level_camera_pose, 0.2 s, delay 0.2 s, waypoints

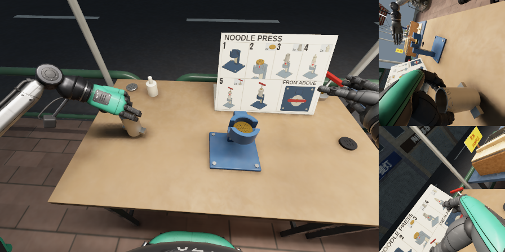R 378 261 347, -46 16 87, 89 9 45, 96, tips 15 -12 123, 21 106 124, 4 106 125, -13 107 122, -28 104 102. L -211 408 382, 15 87 46, -95 0 32, 49, tips 16 -13 124, 24 -78 125, 6 -77 125, -10 -43 56, -22 -42 51. Base. Head 3 47. Camera 521, 0 78 63, 100 0 0
R594565337454516587589509545096t500500500i500500500m500500500r500500500l500500500 L447602345515587546405500532049t500500500i500500500m500500500r500500500l500500500 B500500500 E500500

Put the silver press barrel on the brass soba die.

R595565337 L466588340516587547405500532034t501474495i499514498m500514497l501501501 B500500499 E499500
